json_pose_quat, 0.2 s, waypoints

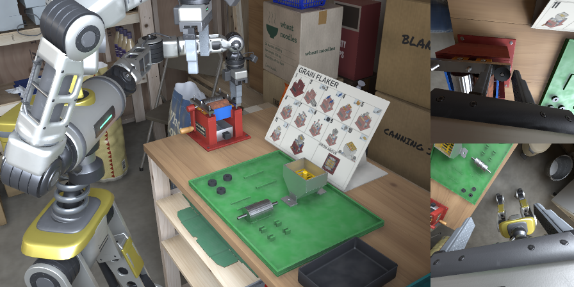R 339 39 506, 0 0 -100, 0 -100 0, 110. L 326 634 162, 0 0 -100, 52 -85 0, 37. Base. Camera 564 -904 817, -18 86 -48, 98 18 -5
{"right": {"position": [0.339, 0.039, 0.506], "rotation": [0.001, -1.000, 0.000, 0.000], "gripper": 0.110}, "left": {"position": [0.326, 0.634, 0.162], "rotation": [0.002, -0.963, -0.271, -0.002], "gripper": 0.037}, "base": [0.000, 0.000, 0.000]}

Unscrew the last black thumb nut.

{"left": {"rotation": [0.002, -1.000, -0.008, -0.002]}}
